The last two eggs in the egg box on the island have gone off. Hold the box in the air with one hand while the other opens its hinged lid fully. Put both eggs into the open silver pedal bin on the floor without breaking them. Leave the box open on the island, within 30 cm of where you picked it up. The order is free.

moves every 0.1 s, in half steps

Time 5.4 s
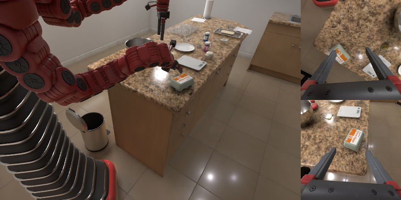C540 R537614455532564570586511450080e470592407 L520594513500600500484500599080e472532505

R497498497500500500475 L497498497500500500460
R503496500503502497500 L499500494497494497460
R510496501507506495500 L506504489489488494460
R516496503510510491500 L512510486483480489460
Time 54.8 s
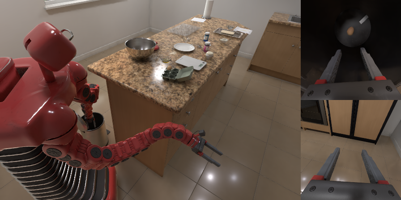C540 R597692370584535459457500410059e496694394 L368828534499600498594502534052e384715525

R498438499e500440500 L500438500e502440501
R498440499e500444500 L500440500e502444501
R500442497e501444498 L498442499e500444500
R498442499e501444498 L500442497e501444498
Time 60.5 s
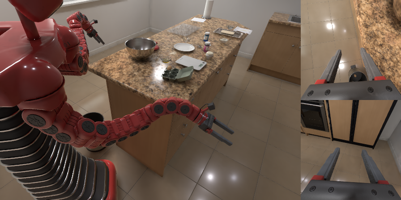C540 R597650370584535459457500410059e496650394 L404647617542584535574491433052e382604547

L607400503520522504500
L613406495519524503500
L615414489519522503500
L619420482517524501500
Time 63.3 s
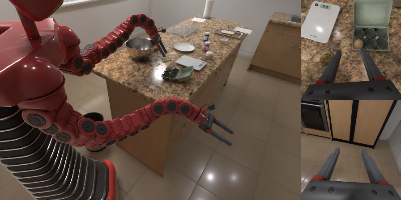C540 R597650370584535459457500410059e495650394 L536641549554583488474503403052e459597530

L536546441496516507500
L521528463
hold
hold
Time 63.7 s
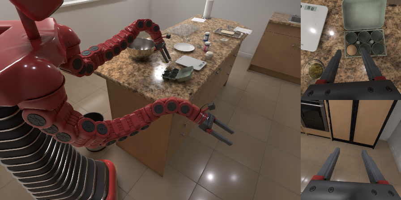C540 R597650370584535459457500410059e495650395 L541648542550585483467500405052e466600527

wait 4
L498496496
hold
hold
L508522491502502501500
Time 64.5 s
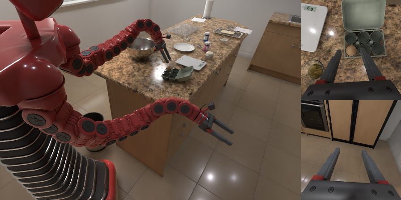C540 R597650370584535459457500410059e495650394 L541648542550585483467500405052e466600527

L516544487
L519558487
L515554492
L508546494
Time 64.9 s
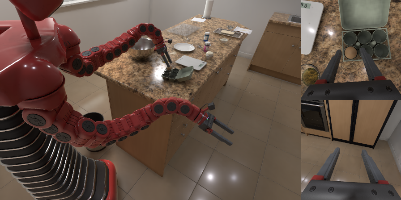C540 R597650370584535459457500410059e495650394 L543655540549585482466500406052e468605525

L504540495
L501524496
hold
hold
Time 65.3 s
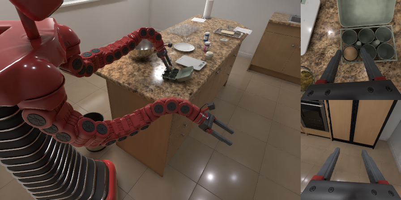C540 R597650370584535459457500410059e495650394 L545662540550585483466500406052e469609525

L497498497500500500497
hold
L497498497
L497498497500500500497
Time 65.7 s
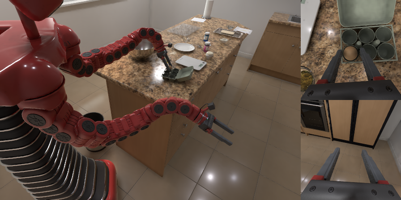C540 R597650370584535459457500410059e495650394 L544662540550585483466500406049e469609525

hold
L497498497500500500497
hold
L498498496500500500497
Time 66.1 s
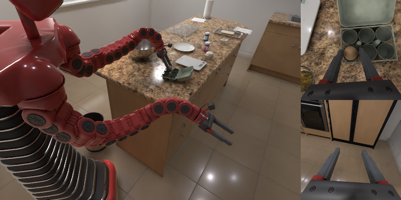C540 R597650370584535459457500410059e495650394 L544662540550585483466500406044e469610525

hold
L498496496500500500497
hold
L498496496500500500497
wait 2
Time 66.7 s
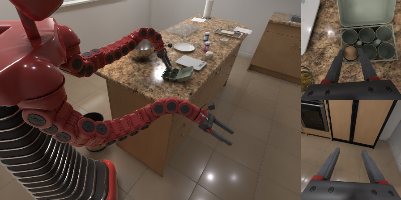C540 R597650370584535459457500410059e495650394 L544662540549585483467500406039e469610525

L498496499
hold
hold
hold
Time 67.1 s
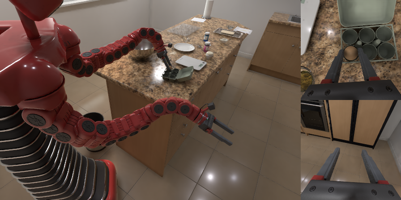C540 R597650370584535459457500410059e495650394 L544662540549585482466500406039e469609525

L497482497
L495466496
L494446495
L489432494
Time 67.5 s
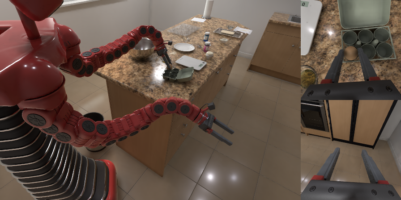C540 R597650370584535459457500410059e495650394 L544657540550585483467500406039e469607525

L480422502500494497500
L469414516498488496500
L455410535496480492500
L444404552495474491500e447472529
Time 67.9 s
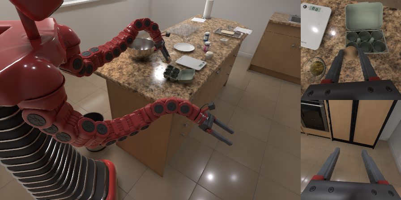C540 R597650370584535459457500410059e495650394 L539643543553583486474500403039e465602527

L432408569496468489500e429466535
L423410579496466489500e424462538
L415418583498464490500e424464535
L410426586498464490500e419464534
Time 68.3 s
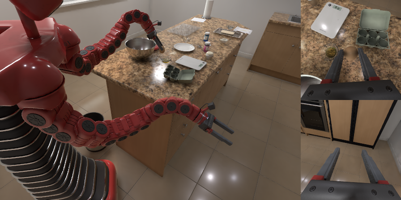C540 R597650370584535459456500410059e495650394 L528630555559580494491500400039e453597532

L405436590499464492500
L402444590498464493500
L397450589498464493500e420478527
L393456588497464495500e419478526
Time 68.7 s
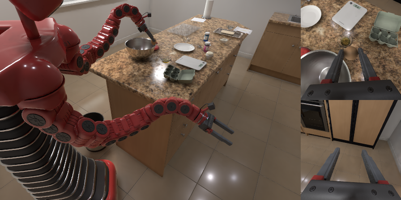C540 R597650370584535459457500410059e495650394 L510620572563577508515498401039e439594538

L387462588498464496500e418480523
L386466587498466496500e428484524
L383474585498466496500
L380480582497466497500
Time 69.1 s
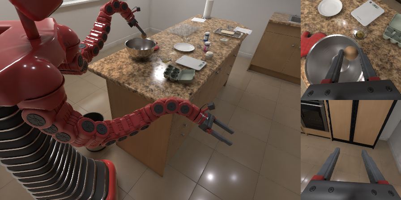C540 R597650370584535459457500410059e495650394 L491615587562576519534496406039e426591542

L378486578497466497500
L375490573494466498500
L373498568493466496500
L370506566491466498500
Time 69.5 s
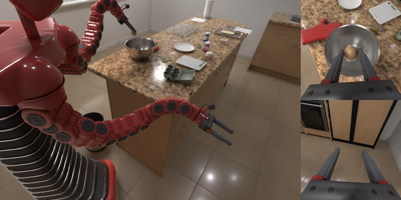C540 R597650370584535459457500410059e495650394 L474614598559576527549493413039e414591545

L368514562491468498500
L369520555490468497500
L367528548487468497500e424512507
L366536542485468496500
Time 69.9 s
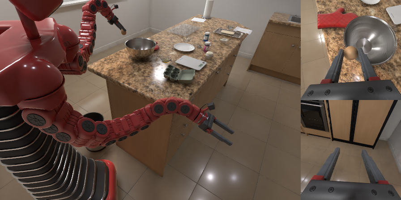C540 R597650370584535459457500410059e495650394 L449618609554577534566486426039e402593547

L367544535484470494500
L369552529482472493500
L373562522480472493500
L375568516480472493500
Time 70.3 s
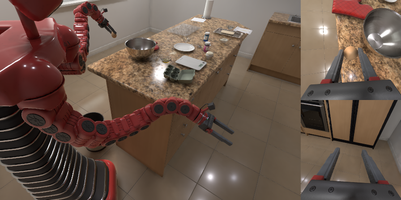C540 R597650370584535459457500410059e496650394 L428628615552578534576476440039e390596548

L379574508478472492500
L382580501478474492500
L387588495478474489500
L394592490478474489500
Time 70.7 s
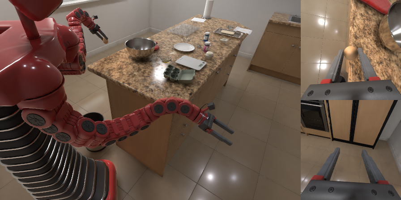C540 R597650370584535459457500410059e496650394 L409642615551580532583465456039e379602547

L401596485476474488500
L406600479476474488500
Re502500501 L412606474477476486500e462532489
Re502500501 L418608468479476488500e463526488
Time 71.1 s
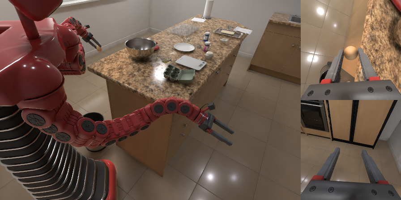C540 R597650370584535459456500410059e496650394 L395657613552580529585455472039e370609546

Re502500501 L427612460477476486500e465532486
L433614455479476488500e460546485
L438616453479476488500e460558482
L441620446479478488500e460568480
